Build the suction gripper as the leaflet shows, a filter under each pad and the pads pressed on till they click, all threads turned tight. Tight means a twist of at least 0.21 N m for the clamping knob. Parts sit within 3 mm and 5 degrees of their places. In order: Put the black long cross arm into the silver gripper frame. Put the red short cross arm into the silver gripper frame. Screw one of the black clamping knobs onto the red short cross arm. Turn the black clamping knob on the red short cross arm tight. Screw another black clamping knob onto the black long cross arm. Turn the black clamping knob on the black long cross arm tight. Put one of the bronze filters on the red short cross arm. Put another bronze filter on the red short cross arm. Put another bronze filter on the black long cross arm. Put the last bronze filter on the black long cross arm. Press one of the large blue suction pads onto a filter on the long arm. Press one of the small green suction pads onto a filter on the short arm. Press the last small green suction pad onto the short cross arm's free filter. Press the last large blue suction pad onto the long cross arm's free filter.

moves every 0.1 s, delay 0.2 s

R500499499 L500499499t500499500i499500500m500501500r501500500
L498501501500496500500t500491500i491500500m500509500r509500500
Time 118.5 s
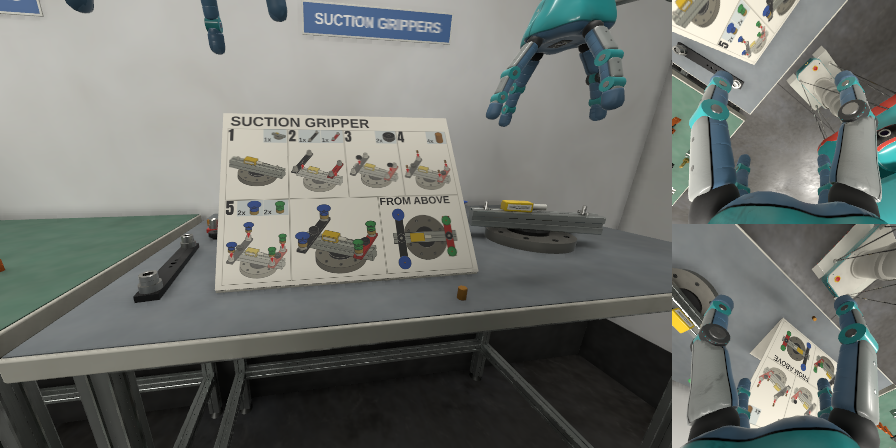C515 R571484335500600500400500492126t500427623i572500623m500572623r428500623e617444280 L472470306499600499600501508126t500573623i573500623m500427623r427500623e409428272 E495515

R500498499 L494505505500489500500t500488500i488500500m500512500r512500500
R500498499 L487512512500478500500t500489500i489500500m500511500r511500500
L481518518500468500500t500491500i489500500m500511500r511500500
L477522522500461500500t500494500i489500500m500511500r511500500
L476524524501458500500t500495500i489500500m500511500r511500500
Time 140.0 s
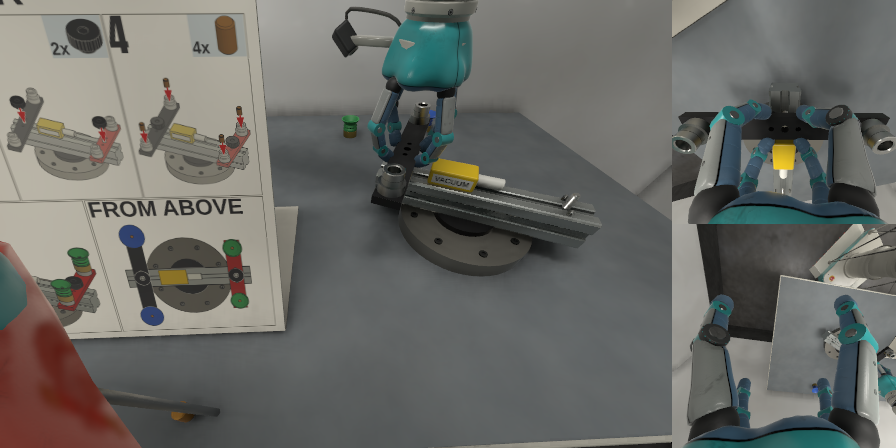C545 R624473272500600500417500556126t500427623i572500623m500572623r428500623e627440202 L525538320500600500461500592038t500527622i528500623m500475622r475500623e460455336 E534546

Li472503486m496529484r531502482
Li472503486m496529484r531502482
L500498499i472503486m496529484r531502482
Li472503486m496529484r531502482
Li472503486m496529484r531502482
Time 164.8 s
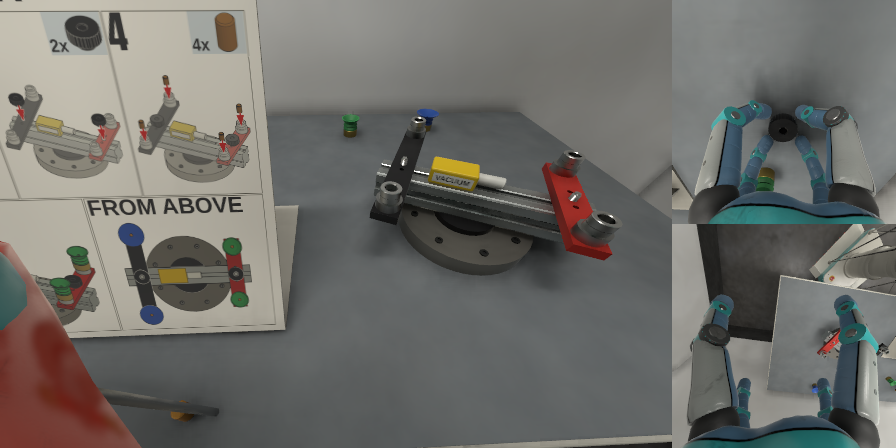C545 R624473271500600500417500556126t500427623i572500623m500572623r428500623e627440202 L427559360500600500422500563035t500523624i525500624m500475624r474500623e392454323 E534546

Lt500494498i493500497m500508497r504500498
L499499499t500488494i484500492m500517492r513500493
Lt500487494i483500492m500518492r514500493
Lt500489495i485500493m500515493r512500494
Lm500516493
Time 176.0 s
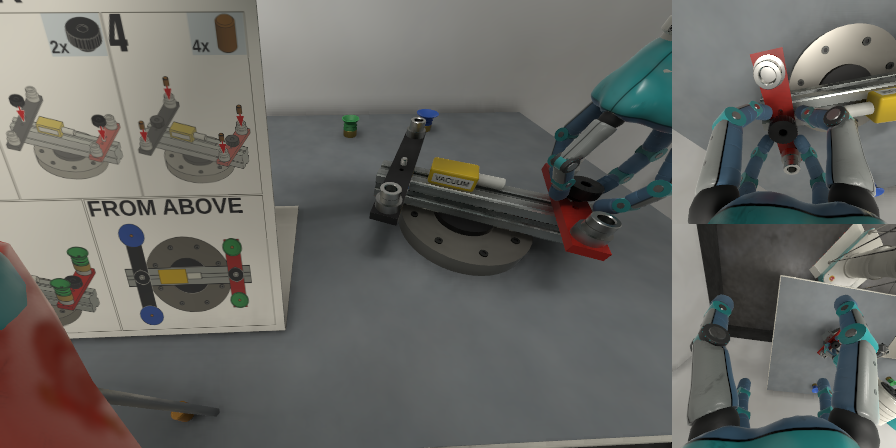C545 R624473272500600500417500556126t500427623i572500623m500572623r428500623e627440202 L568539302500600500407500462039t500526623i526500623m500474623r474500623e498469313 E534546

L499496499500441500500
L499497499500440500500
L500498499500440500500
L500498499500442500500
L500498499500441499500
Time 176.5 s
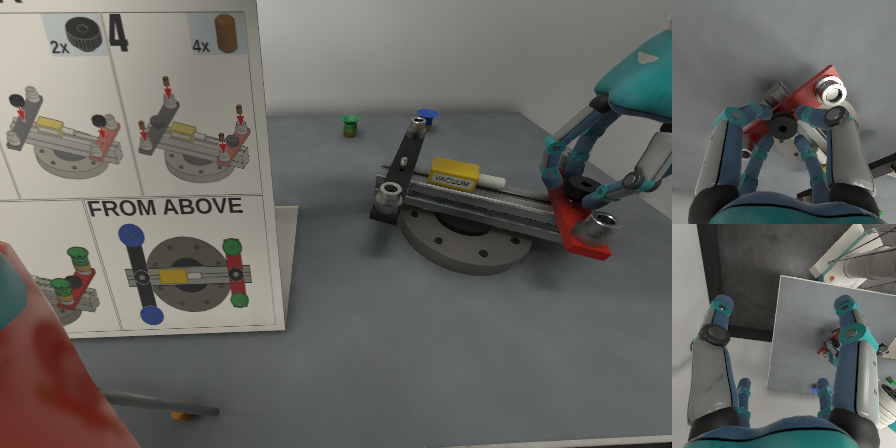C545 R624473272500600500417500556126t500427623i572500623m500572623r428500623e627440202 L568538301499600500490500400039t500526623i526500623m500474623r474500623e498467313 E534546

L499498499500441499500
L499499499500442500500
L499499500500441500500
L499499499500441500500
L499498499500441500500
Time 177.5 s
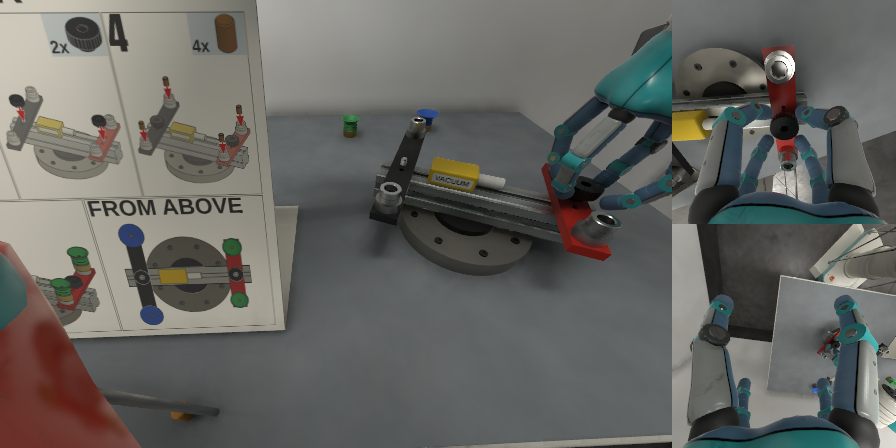C545 R624473271500600500417500556126t500427623i572500623m500572623r428500623e627440202 L568538301500600500587500549039t500526623i526500623m500474623r474500623e498465313 E534546

L500499499500441500500
L499499499500442500500
L499498499499442500500
L499498499499441500500
L500499500500441500500t500496500i496500500m500505500r504500500e503493497
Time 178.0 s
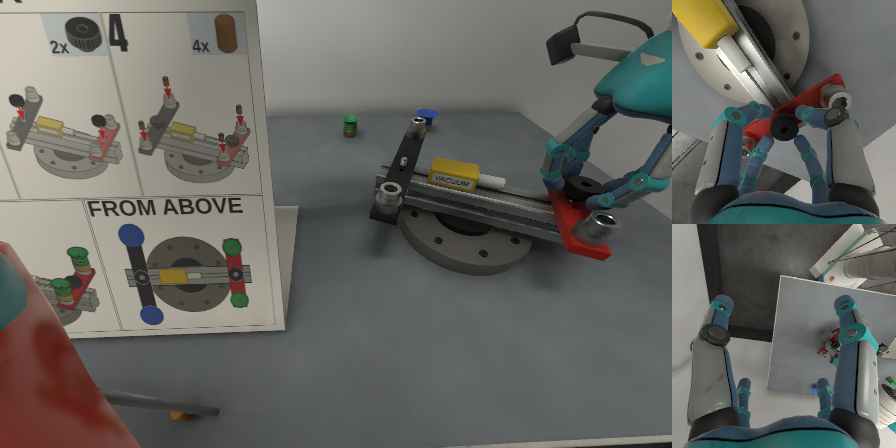C545 R624473272500600500417500556126t500427623i572500623m500572623r428500623e627440202 L568538301500600500497500600039t500526623i526500623m500474623r474500623e499464312 E534546

L500500499500441500500t500495500i495500500r505500500
L500500499500445500500t500495500i495500500m500505500
L499500499500465500500t500495500i495500500m500506500r505500500
L499499499500487500500t500499499i498500499m500502499r502500499
Lt500492496i488500495m500513494r512500495
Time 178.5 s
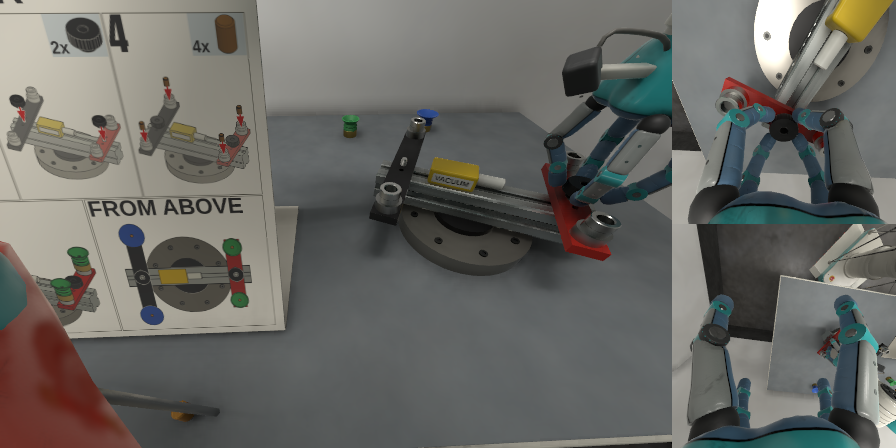C545 R624473272500600500417500556126t500427623i572500623m500572623r428500623e627440202 L568538301500600500417500556030t500521623i522500623m500478624r478500623e500461311 E534546

L499499499500504500500t500485492i478500488m500523487r522500488
L499499500500525500500t500483491i477500487m500525486r524500487
L499498500500546500500
L499498499501556500500t500485492
L499498499501559500500
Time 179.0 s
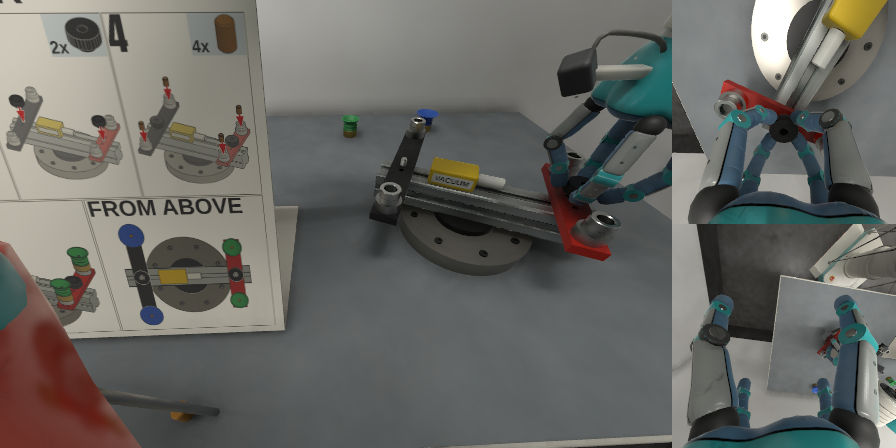C545 R624473271500600500417500556126t500427623i572500623m500572623r428500623e627440202 L568539301500600499439500579026t500519622i519500622m500480622r480500622e500462312 E534546

L499498499500559500500
L499498499500559500500t500483491i476500487m500526485r525500486
L499498499500559500500t500485492i478500488m500524486r523500487
L499498499500559500500t500483491i476500487m500526485r525500486
L499498499501560500500t500482491i475500486m500527484r526500485
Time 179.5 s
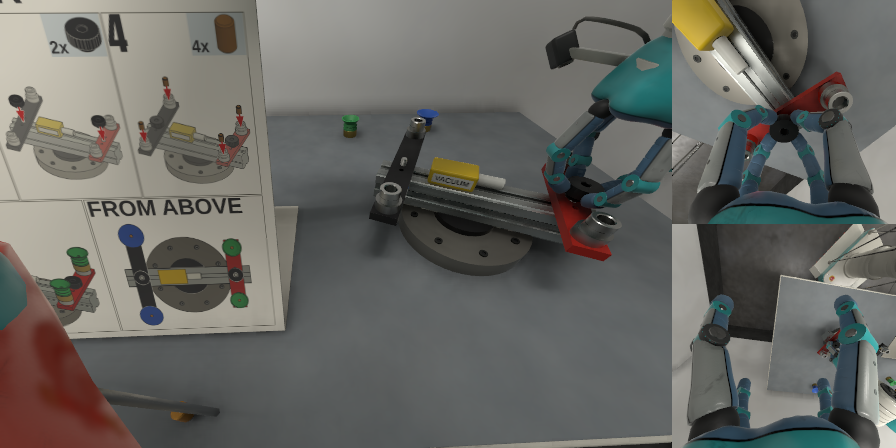C545 R624473271500600500417500556126t500427623i572500623m500572623r428500623e627440202 L568539301500600500542500591026t500519622i519500622m500480622r480500622e499464312 E534546

L499498499501559500500t500482490i475500485
L499498499500559500500
L499498499500559500500
L498498499500559500500
L498498499500559500500
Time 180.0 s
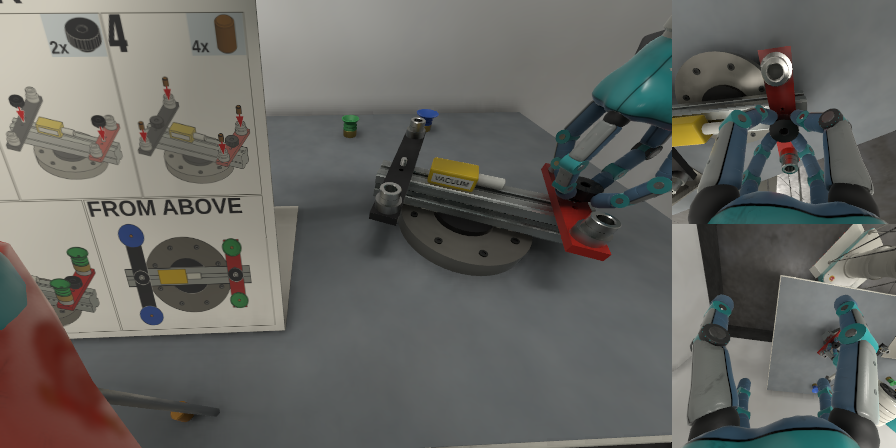C545 R624473271500600500417500556126t500427623i572500623m500572623r428500623e627440202 L568539301500600500600500504025t500519622i519500622m500480622r480500622e499466312 E534546

L498498499500559500500
L498498499500559500500
L498498499501559500500
L498498500501559500500
L498498500500559500500
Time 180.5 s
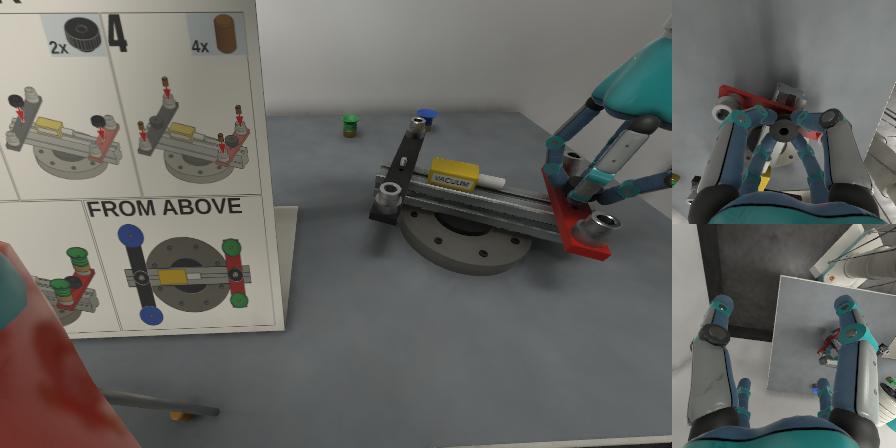C545 R624473271500600500417500556126t500427623i572500623m500572623r428500623e627440202 L568539301500600500550500414025t500519622i519500622m500480622r480500622e498467313 E534546

L498498500500559500500
L498498500501559500500
L498498500501559500500
L498498500500559501500
L499498500500559501500
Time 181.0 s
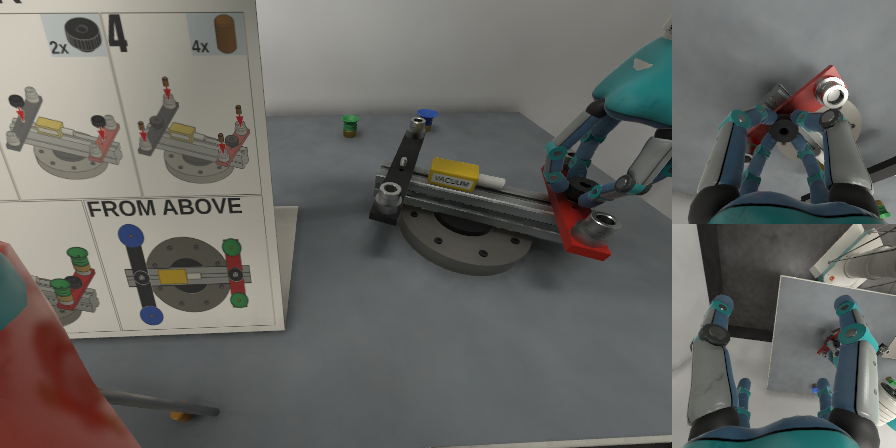C545 R624473271500600500417500556126t500427623i572500623m500572623r428500623e627440202 L568539301500600500446500416025t500519622i519500622m500480622r480500622e498468313 E534546

L499498500500559500500
L498498500500555500500
L499498500500534500500
L499498500501513500500
hold
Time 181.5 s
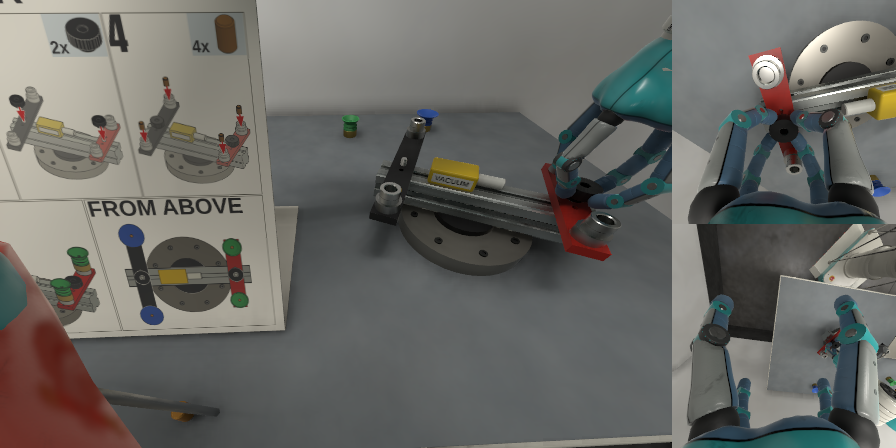C545 R624473271500600500417500556126t500427623i572500623m500572623r428500623e627440202 L568539301499600499400499494025t500519622i519500622m500480622r480500622e498469313 E534546

hold
Lt500486493i480500490m499521489r520500489
Lt500495498i493500497m500508497r507500497
Lt500501500i501500500m500499500r499500500
Lt500502500i502500500m500498500r498500500
L499498500t500503500i503500500m500497500r497500500
Lt500503500
Lr498500500
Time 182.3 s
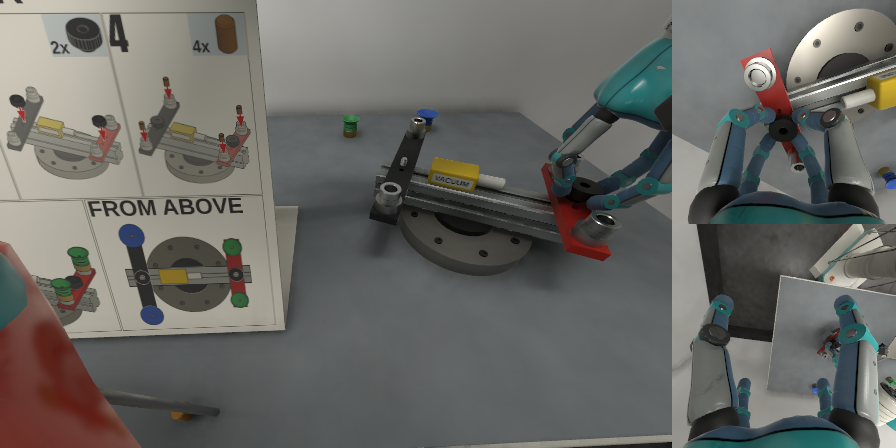C545 R624473272500600500417500556126t500427623i572500623m500572623r428500623e627440202 L568539301500600500400500496030t500521622i522500623m500478623r478500623e498469313 E534546

Lt500501500
hold
Li501500500m500499500r499500500
L499498499500496500500t500501500m500498500r498500500
L499498499500476500500t500502500i502500500
L500498499500454500500
L500498499500443499500
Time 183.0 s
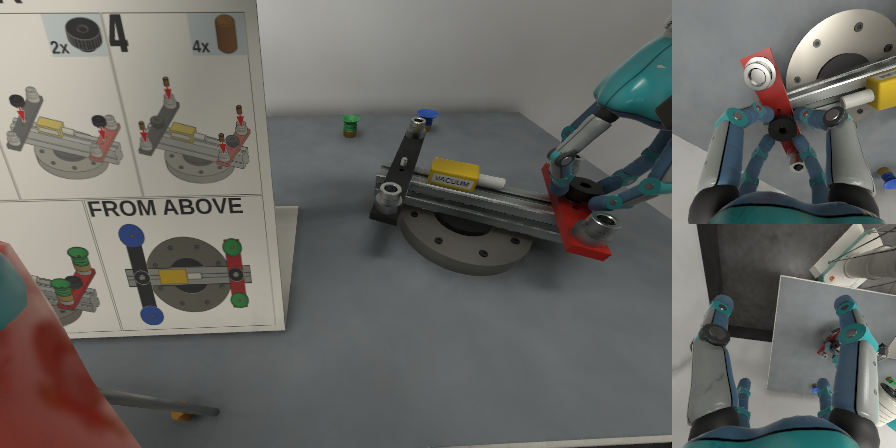C545 R624473272500600500417500556126t500427623i572500623m500572623r428500623e627440202 L568539301500600500400500494035t500524622i524500623m500476623r476500622e498469313 E534546

L499497499500442499500
L499497499499441500500
L500498499499441500500
L500499499500441500500
L499499499500441500500
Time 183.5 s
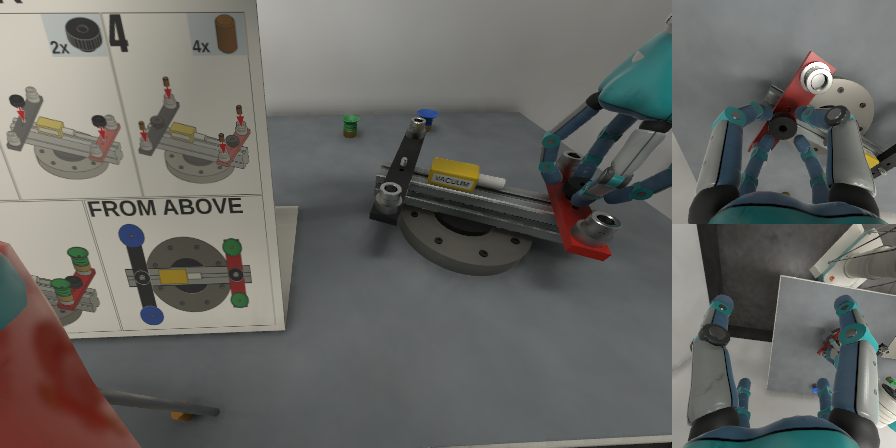C545 R624473272500600500417500556126t500427623i572500623m500572623r428500623e627440202 L568538301500600500459499409038t500525622i525500623m500474623r474500623e498468313 E534546

L499498499500440500500
L500498500500440500500i501500500
L500498500500441499500
L499499499500442500500
L499499499500441500500
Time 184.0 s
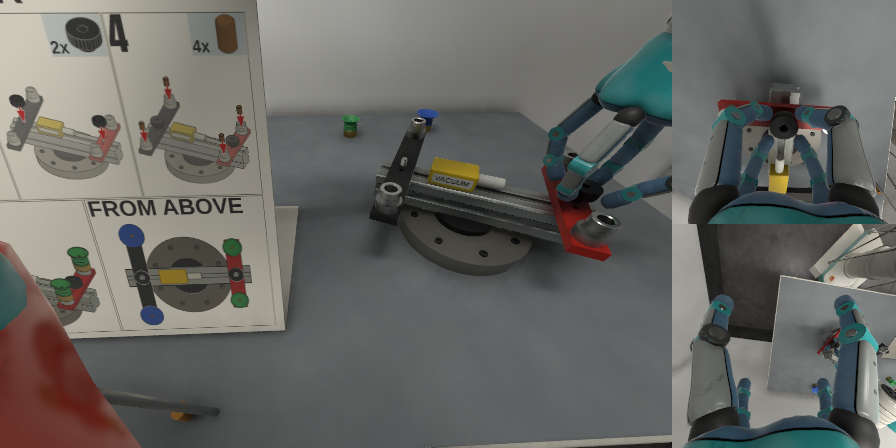C545 R624473271500600500417500556126t500427623i572500623m500572623r428500623e627440202 L568538302500600500562500422038t500525622i526500623m500474623r474500623e498467313 E534546

L499499499500441500500
L499498499500441500500
L500498499500441500500
L500498499500441500500
L500499499500441500500
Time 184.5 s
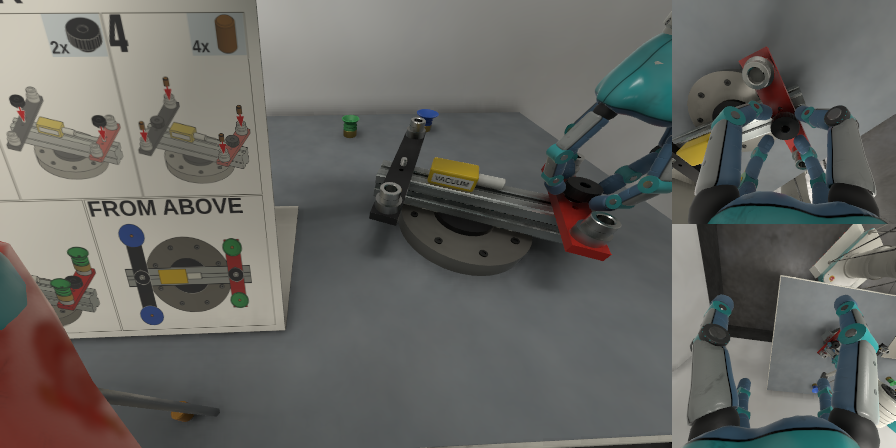C545 R624473271500600500417500556126t500427623i572500623m500572623r428500623e627440202 L568538301500600500600500508038t500525622i526500623m500474623r474500623e498466313 E534546

L499499500500441500500
L499498500500441500500
L499498499500442500500
L500499499500441500500
L500499499500441500500
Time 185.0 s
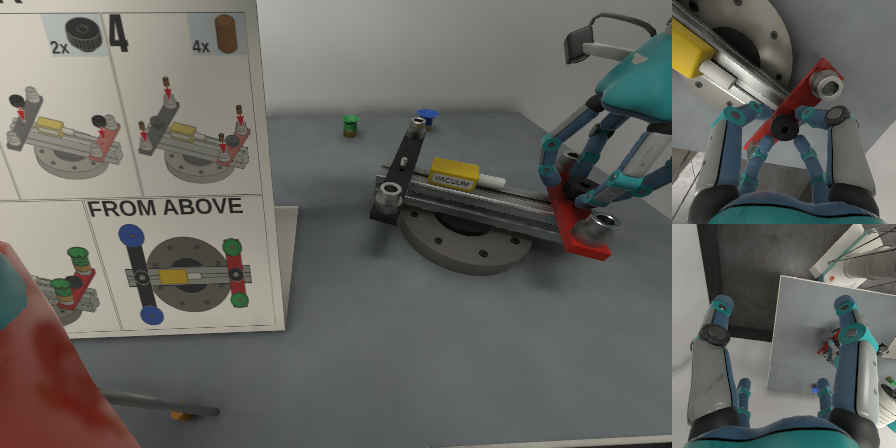C545 R624473272500600500417500556126t500427623i572500623m500572623r428500623e627440202 L568538302500600500529500596038t500525622i526500623m500474623r474500623e499464312 E534546

L499499499500441500500t500497500i497500500m500504500r503500500
L499499499500440500500i496500500m500505500
L499499499500444500500t500497500r504500500e501493498
L500500499500466500500t500497500i496500500m500505500r504500500
L500500499500487500500t500497501i496500501m500501500r504500501
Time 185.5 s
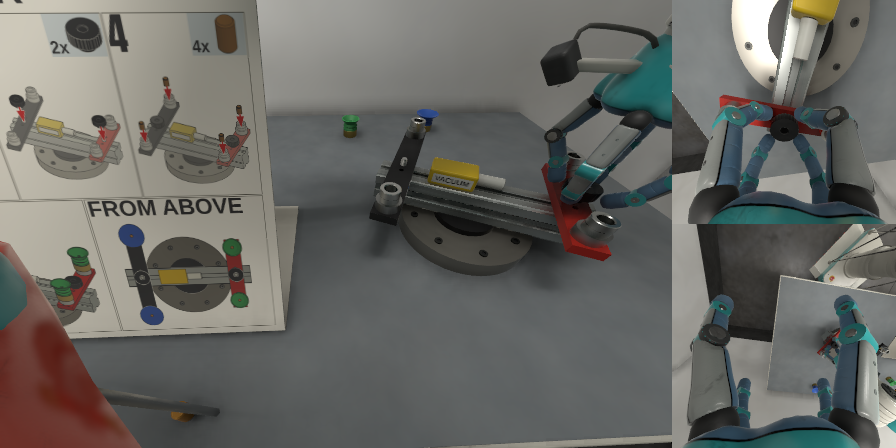C545 R624473272500600500417500556126t500427623i572500623m500572623r428500623e627440202 L568538301499600500428500570032t500523622i524500623m500477623r477500623e500462312 E534546

L499499500t500497501i496500501m500499500r499500501
L499499500500504500500t500501500i499500500m500503499r501500500
L499499499500525500500t500493496i488500494m500515494r512500494
L500499499500546500500t500487493i480500489m500524488r521500489
L499499500500556500500m500522489
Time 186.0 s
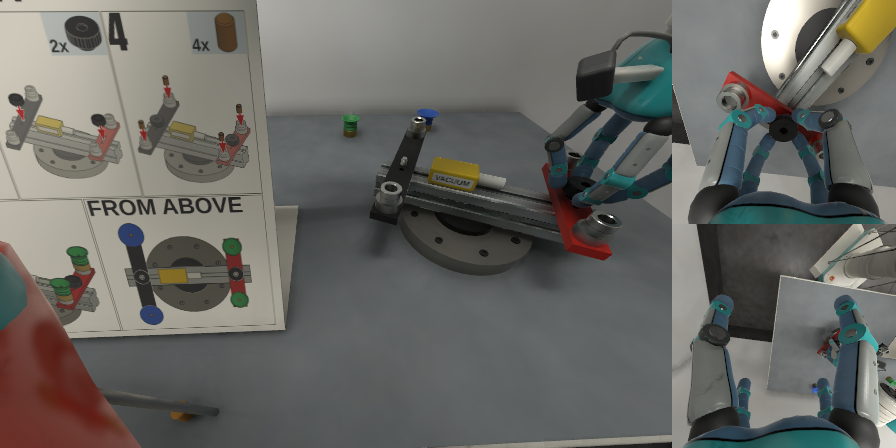C545 R624473271500600500417500556126t500427623i572500623m500572623r428500623e627440202 L568538301499600500419500559030t500521623i521500624m500478623r478500624e500462311 E534546

L499498500500559500500m500520490
L499498500500560500500
L499498499501559500500t500487493i480500489m500523488r521500489
L499498499501559499500
L499498499500559500500
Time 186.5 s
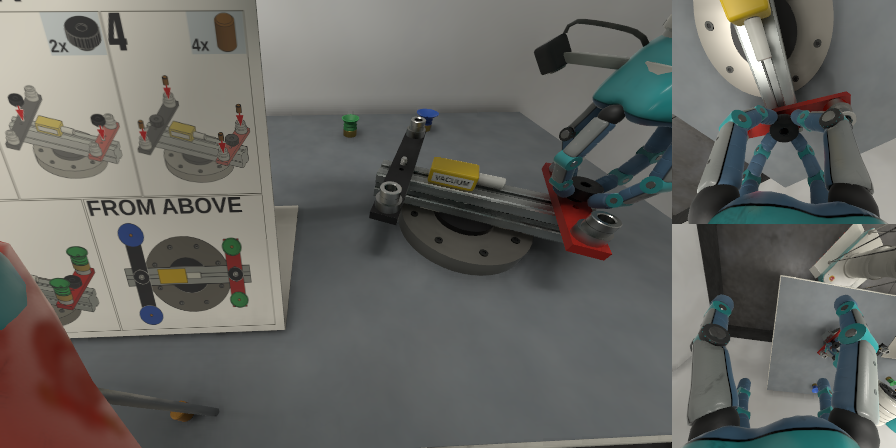C545 R624473272500600500417500556126t500427623i572500623m500572623r428500623e627440202 L568539301499600500510500600026t500519622i519500622m500480623r480500622e499464312 E534546

L499498499500559500500t500486493i479500488m500523487r522500488
L499498499500560500500t500485492i478500487m500525486r524500487
L499498499500560500500t500486493i480500489m500522488r521500489
L499498499501560500500t500484492i478500488m500524486r523500487
L499498499501559500500t500483491i475500486m500527484r526500485
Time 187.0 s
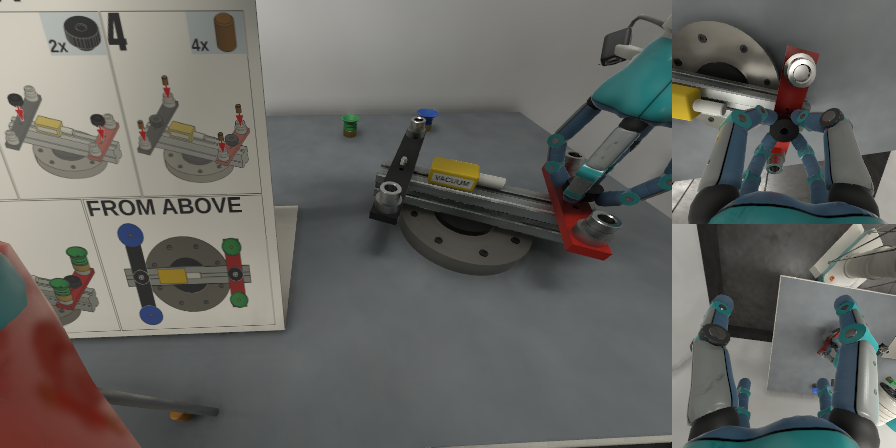C545 R624473271500600500417500556126t500427623i572500623m500572623r428500623e627440202 L568539301500600500593500537025t500520622i519500622m500481622r480500622e499466312 E534546

L499498499500559500500
L499498499500558500500
L499498499500559500500t500485492i478501488m500524486r522501488
L499498499500559500500t500488494i483501491m500519490r518501491
L498498499500559500500t500487494i481501490m500521489r519501490
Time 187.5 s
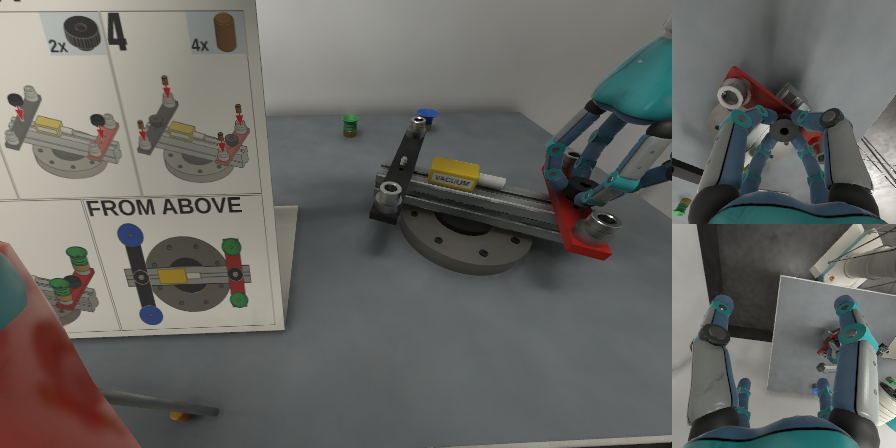C545 R624473271500600500417500556126t500427623i572500623m500572623r428500623e627440202 L568539301500600500576500434025t500520622i519500622m500481622r481500622e499467313 E534546

L498498499500559500500t500488494i483501491m500520490r518501491
L499498499500559500500t500487494i481501490m500521489r519501491
L499498499501560500500t500485492i478501488m500524486r521501488
L498498500501560500500t500483491i476501486m500526484r524501486
L498498500500559500500i475501485m500527483r525501485
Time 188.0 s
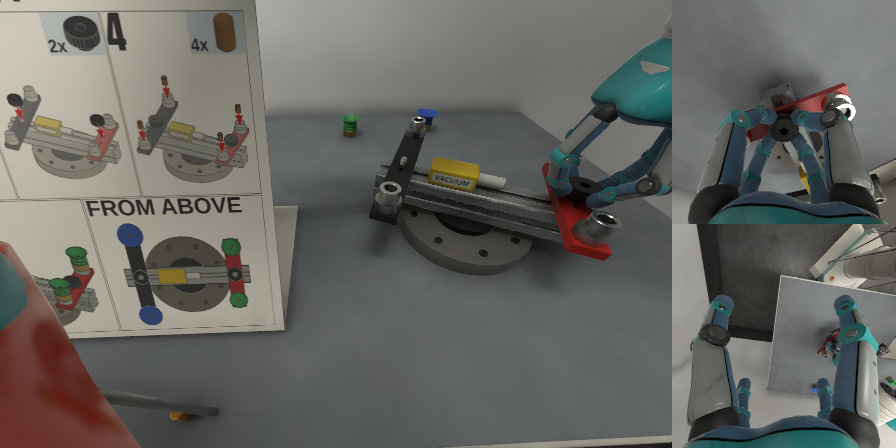C545 R624473271500600500417500556126t500427623i572500623m500572623r428500623e627440202 L568539301500600500476500403025t500520622i519500622m500481623r480500622e498468313 E534546

L499498500500559500500i475501485r525501486
L499498500500559500500i475501485r525501485
L498498500501555500500
L499498500501535500500t500485492i478501487m500525485r522501487
L499498500500513501500t500483491i475501486m500528483r525501486
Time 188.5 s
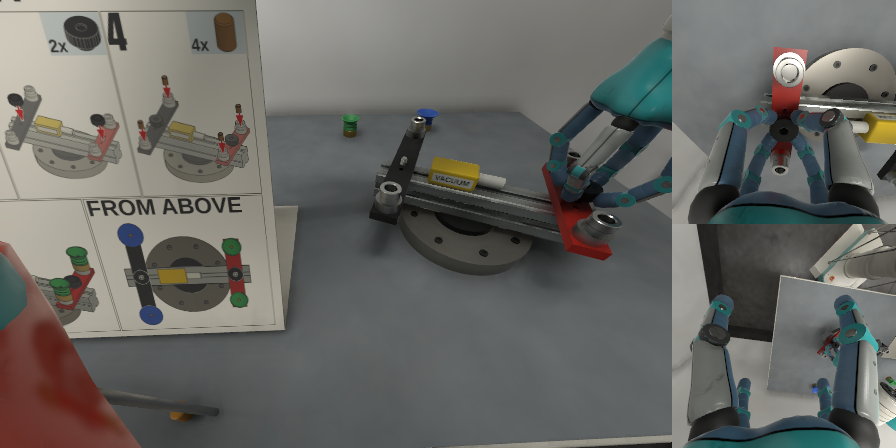C545 R624473271500600500417500556126t500427623i572500623m500572623r428500623e627440202 L568539301500600500403500476025t500519622i519500622m500481622r481500622e498469313 E534546

Li475501486r525501486
Lt500485492i478501488m500525485r523501488
Lt500488494i482501491m500521489r519501491
Lt500496498i493500497m500508497r507500497
Lt500501500i501500500m500499500r499500500
Lt500502500i502500500m500498500r498500500
Lt500503500i503500500m500497500r497500500
hold
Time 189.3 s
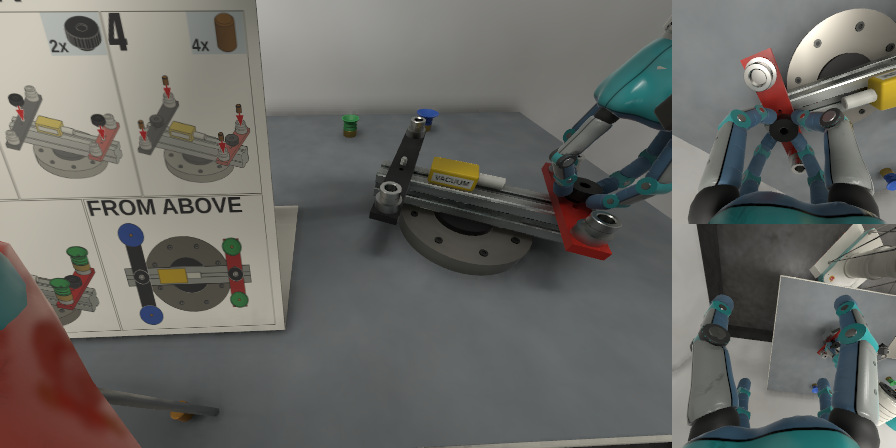C545 R624473271500600500417500556126t500427623i572500623m500572623r428500623e627440202 L568539301499600500400499497027t500520622i520500622m500480623r480500622e498469313 E534546

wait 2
Lt500501500i501500500m500498500r499500500
L499498499t500502501i502500500r498500500
L499498499500496499500m500498500
L499498499500475499500t500502501i502500501m500498500r498500501
L500498499500454500500
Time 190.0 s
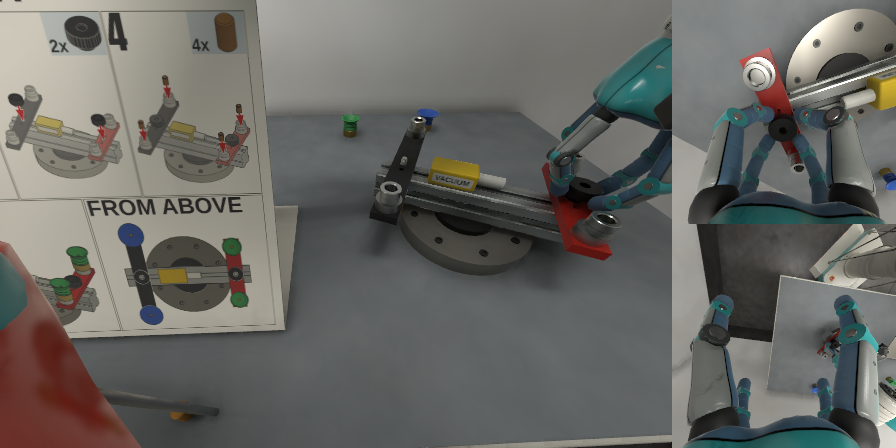C545 R624473272500600500417500556126t500427623i572500623m500572623r428500623e627440202 L568539302499600500400499496035t500524622i524500623m500475623r476500623e498469313 E534546

L500497499500443500500
L500497499500441500500
L499498500500441500500
L499499499500441500500
L499499499500441500500
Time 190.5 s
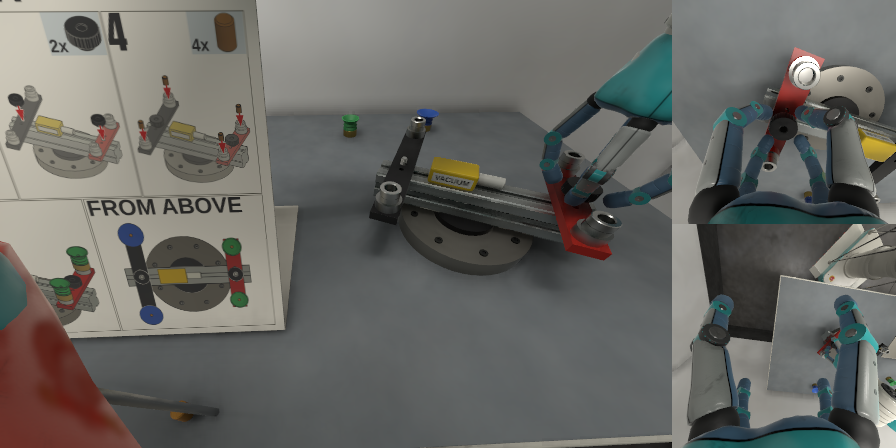C545 R624473272500600500417500556126t500427623i572500623m500572623r428500623e627440202 L568538301500600500432500427038t500526623i526500624m500474623r474500623e498468313 E534546

L500498499500441500500
L500498499500441499500
L500498499500441499500
L499498500500441500500
L499498500500440500500
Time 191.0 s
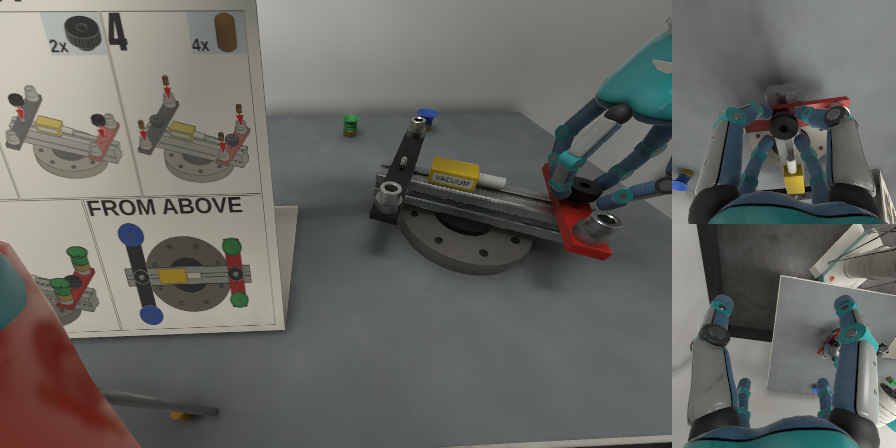C545 R624473271500600500417500556126t500427623i572500623m500572623r428500623e627440202 L568538301500600500543500410038t500526623i526500624m500474623r474500623e498467313 E534546

L499499499500441500500
L499499499500441500500
L500499499500441500500
L500498499500441500500
L499498499500441500500
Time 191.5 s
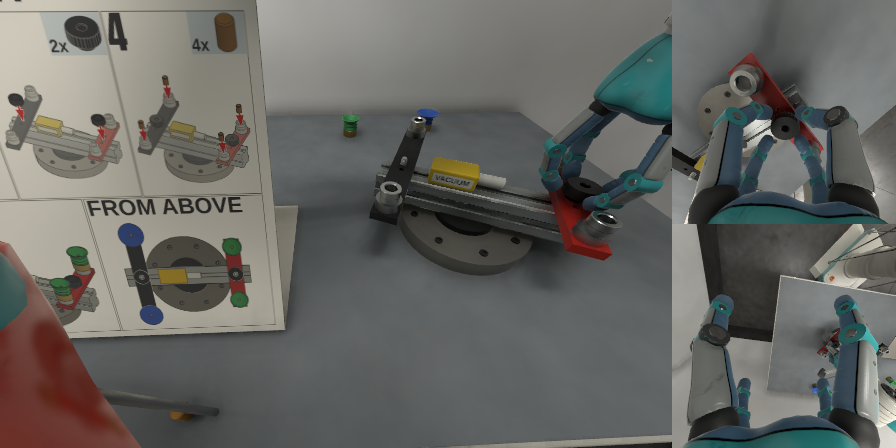C545 R624473271500600500417500556126t500427623i572500623m500572623r428500623e627440202 L568538301499600500600501497038t500526623i526500624m500474623r474500623e499466313 E534546

L499499499500441499500
L499499499500440499500
L500498500500441500500
L500498500500441500500
L500499499500441500500e503494497
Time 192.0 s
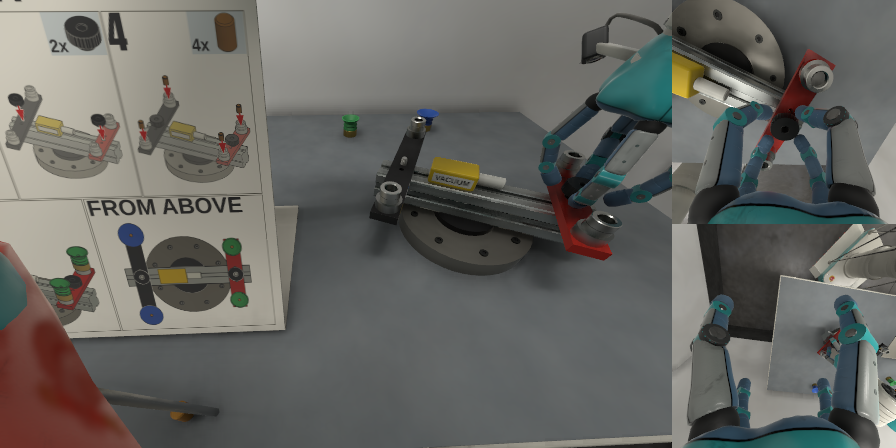C545 R624473272500600500417500556126t500427623i572500623m500572623r428500623e627440202 L568538301500600500548500588038t500526623i526500624m500474623r474500623e499465313 E534546

L499499499499441500500
L499499499500441500500t500496500i495500500m500504500r505500500
L499499499500441500500t500495500i494500500m500505500r506500500
L500499499500444500500t500495500i494500500
L499500499500465500500t500495500i495500500m500505500r505500500
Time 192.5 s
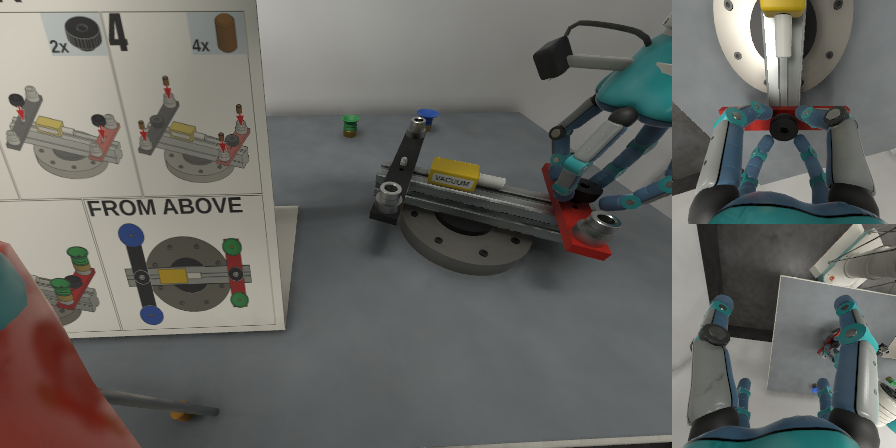C545 R624473272500600500417500556126t500427623i572500623m500572623r428500623e627440202 L568538302500600500444500583035t500524623i524500624m500475623r476500624e500462312 E534546

Lt500499500i497500499m500502500r503500499
Lt500492497i487500494m500512495r513500494
L500499500500504500500t500487493i480500489m500519490r521500489
L500499500500524500500t500489494i482500491m500518491r519500490
L499499499500546500500m500516492r518500491
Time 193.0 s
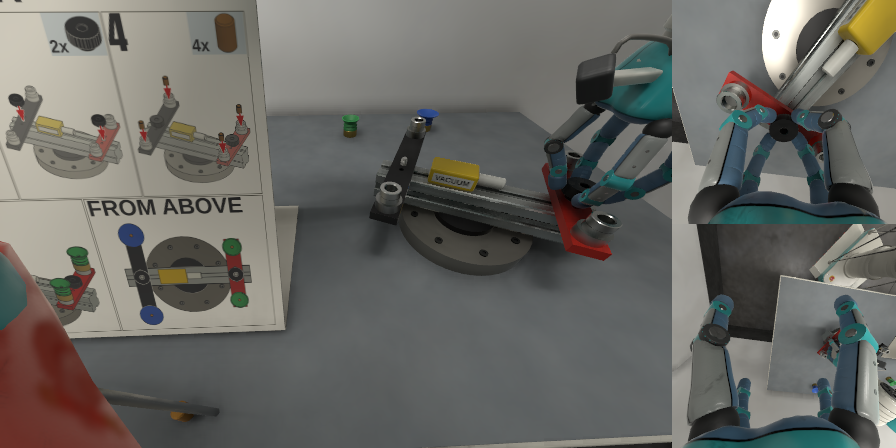C545 R624473271500600500417500556126t500427623i572500623m500572623r428500623e627440202 L568539301500600500415500553027t500519623i520500623m500479623r480500623e500462311 E534546

L499498499500557500500t500488494i481500490m500518491r520500490
L499498499500559500500t500487494i479500489m500520490r521500489
L499498499500559500500t500486492i478500487m500522488r523500487
L499498499501560500500t500484491i475500485m500524486r526500485
L499498499501559500500t500482490i473500484m500526485r528500483
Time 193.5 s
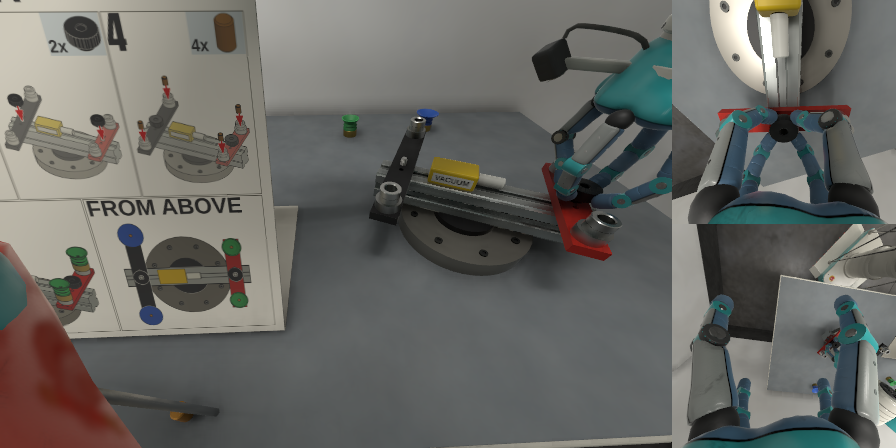C545 R624473272500600500417500556126t500427623i572500623m500572623r428500623e627440202 L568539301500600500487500599025t500519622i519500623m500480622r480500623e499464312 E534546

L499498499500559500500
L499498499500560500500
L499498499500559500500
L498498499500559500500
L498498499501559500500
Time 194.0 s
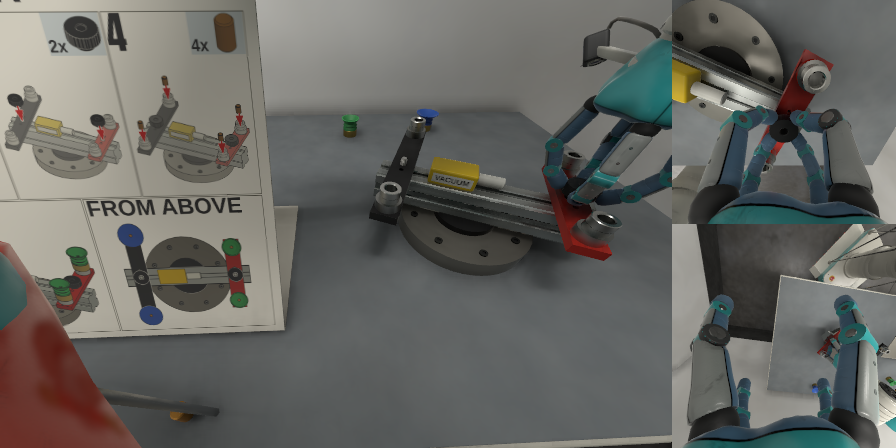C545 R624473271500600500417500556126t500427623i572500623m500572623r428500623e627440202 L568539301500600500583500556025t500519622i519500622m500480622r480500623e499466312 E534546

L498498499501559500500
L498498499500559500500
L498498499500559500500
L498498500501559500500
L498498500501560500500
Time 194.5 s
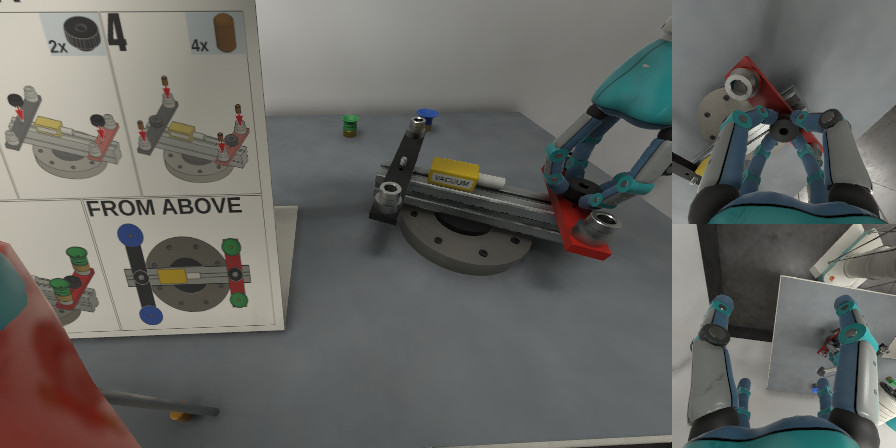C545 R624473271500600500417500556126t500427623i572500623m500572623r428500623e626440202 L568539301500600500588500453025t500519622i519500623m500480622r481500623e498467313 E534546

L498498500500559500500
L498498500500559500500
L498498500501558500500
L498498500501559500500
L499498500501560501500
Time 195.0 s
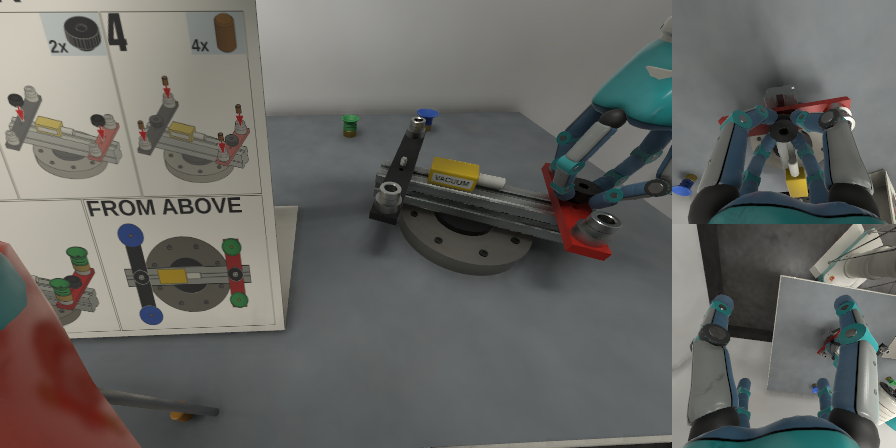C545 R624473271500600500417500556126t500427623i572500623m500572623r428500623e627440202 L568539301500600500499500400025t500519622i519500623m500480622r481500623e498468313 E534546

L499498500500560501500
L499498500500559500500
L499498500500558500500
L499498500500554500500
L499498500500535500500
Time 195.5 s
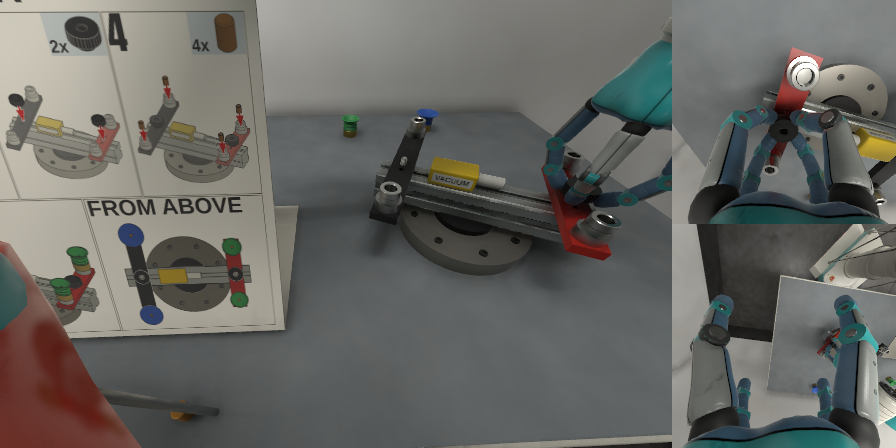C545 R624473271500600500417500556126t500427623i572500623m500572623r428500623e627440202 L568539301500600500410500456025t500519622i519500623m500480622r481500623e498469313 E534546

L499498500500514500500
hold
hold
Lt500487493i479500489m499520489r521500488
Lt500495498i492500497m500507497r508500497
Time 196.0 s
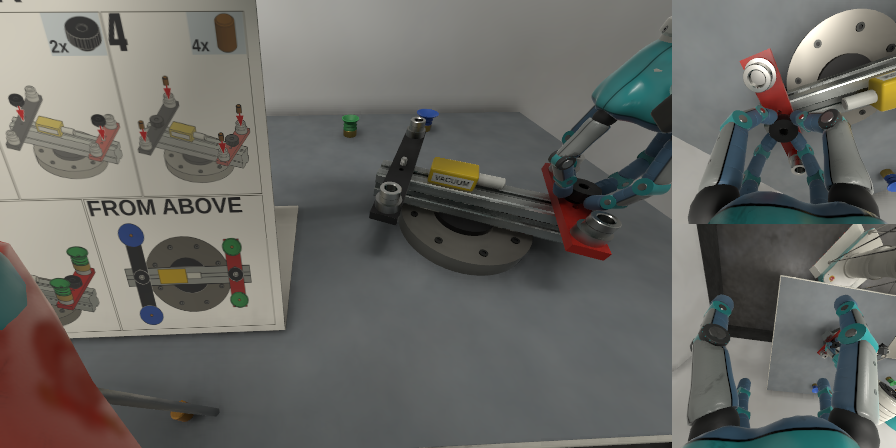C545 R624473272500600500417500556126t500427623i572500623m500572623r428500623e627440202 L568539301499600499400499496026t500519622i519500623m500480622r480500623e498469313 E534546

Lt500501500i501500500m500499500r499500500
Lt500502500i502500500m500498500r498500500
Lt500503500i503500500m500497500r497500500
Lt500504500i503500500m500497500r497500500
Lt500503500r497500500
Lm500499500
Lt500501500i502500500m500499500r498500500
